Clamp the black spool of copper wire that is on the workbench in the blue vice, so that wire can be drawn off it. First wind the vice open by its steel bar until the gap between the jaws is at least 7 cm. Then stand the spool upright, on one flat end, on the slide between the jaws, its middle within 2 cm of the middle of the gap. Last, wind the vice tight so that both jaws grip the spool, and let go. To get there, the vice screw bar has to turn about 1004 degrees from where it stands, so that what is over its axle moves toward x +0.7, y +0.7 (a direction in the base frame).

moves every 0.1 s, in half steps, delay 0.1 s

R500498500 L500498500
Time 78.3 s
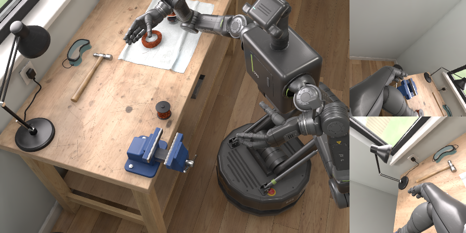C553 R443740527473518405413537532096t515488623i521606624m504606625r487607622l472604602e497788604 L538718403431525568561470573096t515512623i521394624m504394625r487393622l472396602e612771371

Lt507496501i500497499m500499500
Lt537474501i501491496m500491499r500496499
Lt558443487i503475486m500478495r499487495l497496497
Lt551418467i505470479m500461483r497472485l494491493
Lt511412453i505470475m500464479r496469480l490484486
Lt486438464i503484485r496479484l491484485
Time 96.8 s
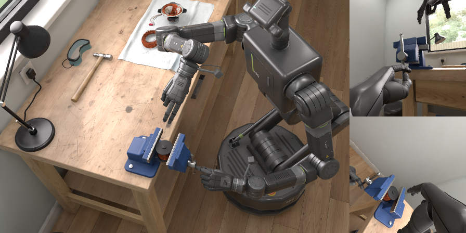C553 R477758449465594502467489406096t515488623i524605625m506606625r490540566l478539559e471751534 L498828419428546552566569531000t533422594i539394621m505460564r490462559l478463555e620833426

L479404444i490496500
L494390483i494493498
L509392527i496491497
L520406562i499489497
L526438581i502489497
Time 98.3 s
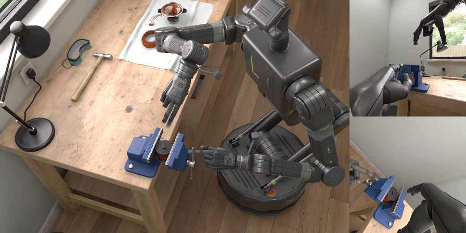C553 R477758448465594502467490406096t515488623i524605625m506606625r490540566l478539559e471751534 L502802430426544551566565538000t533422594i515367607m505460564r490462559l478463555e624829419

Li521534517
L503504528i521536517
R503496506 Li522539517
Li522542517
L501506526i522544517
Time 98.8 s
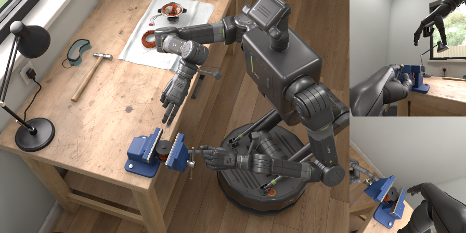C553 R476758448466594502466490406096t515488623i524605625m506606625r490540566l478539559e471751534 L502802430426544551565565539000t533422594i515370609m505460564r490462559l478463555e624829420

L493498493i523546516
L486490453i522547515
L509492441i516544511e521440409
L542496449i506535505e557436437
R504498502 L570496463i500528503
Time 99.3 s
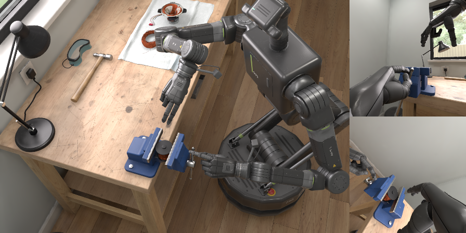C553 R476759449466594502466489406096t515488623i524605625m506606625r490540566l478539559e471751535 L501799420427545552567566536000t533422594i537398623m505460564r490462559l478463555e623823408

R506496501 L579492472i497525501
L569482474t499499499i495485499
R496500500 L558476477i493477497
L544470483i494477497
L537470488t500499499i496485496
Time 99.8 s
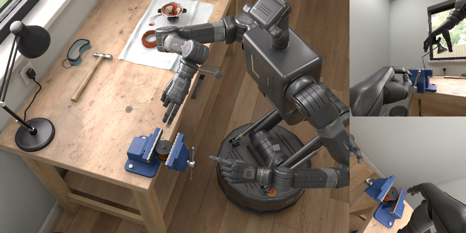C553 R477758448466594502467489406096t515488623i524605625m506606625r490540566l478539559e471751534 L519796412428547551567567533000t533423595i532401624m505460564r490462559l478463555e641814408

L522478495i498493498
L510490501
hold
hold
hold
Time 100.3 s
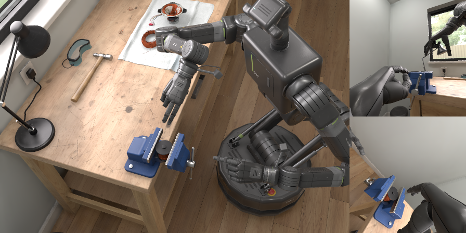C553 R477758448466594502467489406096t515488623i524605625m506606625r490540566l478539559e471751534 L522792411428547551567567533000t533422594i529390621m505460564r490462559l478463555e644812410

hold
L500498502
hold
hold
hold
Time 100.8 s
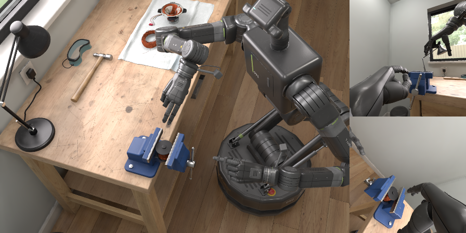C553 R477758448465594502467489406096t515488623i524605625m506606625r490540566l478539559e471751534 L522792411428547551567567533000t533422594i529390621m505460564r490462559l478463555e644812410

hold
hold
hold
hold
hold
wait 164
done
